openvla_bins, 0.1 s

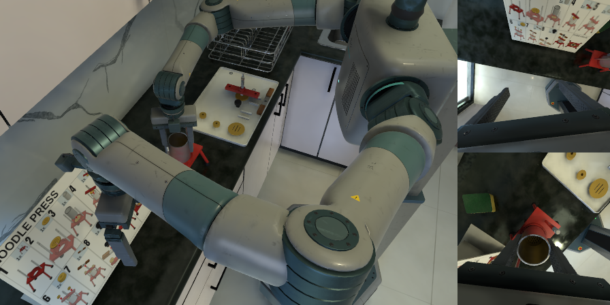R -160 -14 1166, 0 63 77, 99 -8 7, 65. L -184 152 731, 0 64 77, 6 -77 63, 128. Camera 1891, 0 -64 -77

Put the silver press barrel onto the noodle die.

128 128 129 128 128 128 160 128 128 128 128 128 128 255
